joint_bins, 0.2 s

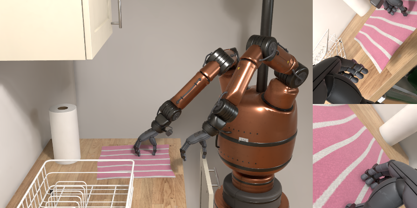R joints -37 86 -58 79 20 16 49, 620 -146 922, 1 1 -100, 75 -66 0, 49, tips 13 9 104, 17 70 105, 3 71 105, -10 71 102. L joints -10 57 -24 82 -117 -29 82, 615 120 1001, 1 -1 -100, -75 66 -2, 60, tips 13 -3 105, 18 -76 105, 3 -76 105, -10 -76 102. Torso joints 239. Camera 1668 1024 1694, -65 -68 -33, -72 69 -1

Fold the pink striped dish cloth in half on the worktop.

119 120 132 153 128 114 126 160 128 128 128 128 128 128 128 128 128 128 128 128 128 127 128 129 128 129 127 191 128 128 128 128 128 128 128 128 128 128 128 128 128
